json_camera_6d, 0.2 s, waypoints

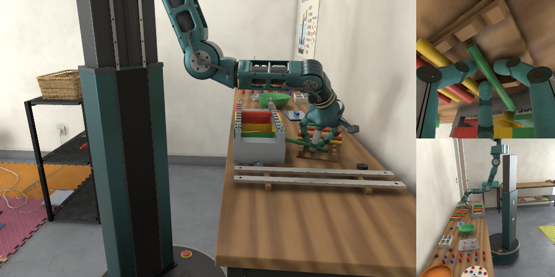R 313 17 929, -2 74 67, -100 5 -9, 26, tips 0 -21 152, 18 11 152, -18 10 152. Base. Camera 355, -1 -94 -33
{"arm": {"position": [0.313, 0.017, 0.929], "rotation": [0.098, 0.666, -0.740, -0.995, 0.050, -0.086], "gripper": 0.026, "thumb": [0.000, -0.021, 0.152], "index": [0.018, 0.011, 0.152], "middle": [-0.018, 0.010, 0.152]}, "base": [0.000, 0.000, 0.000]}

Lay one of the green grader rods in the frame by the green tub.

{"arm": {"position": [0.313, 0.016, 0.929], "rotation": [0.097, 0.666, -0.740, -0.995, 0.050, -0.086], "gripper": 0.018, "thumb": [0.000, -0.017, 0.152], "index": [0.014, 0.009, 0.152], "middle": [-0.015, 0.008, 0.152]}, "base": [0.000, 0.000, 0.000]}
